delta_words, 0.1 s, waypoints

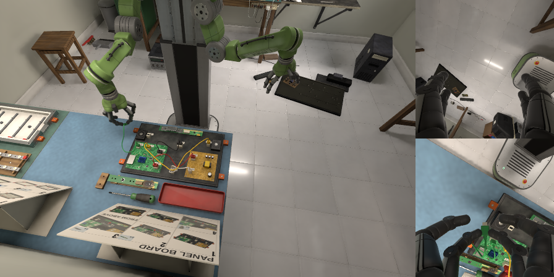R -379 711 570, 1 100 -2, 93 0 36, 44, tips 18 -30 130, 18 30 131, -18 13 145, -18 -13 145. L 366 649 752, 22 97 14, -95 25 -20, 126, tips 18 74 147, 18 -74 147, -18 -74 147, -18 74 147. Base. Camera 825, 1 83 55, 100 -1 0

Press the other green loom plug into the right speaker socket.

R down 1 near 3 tipaway 1 close 1t500500500i500499499m500483492r500517492 L down 1 near 3 tipaway 0 B494500500
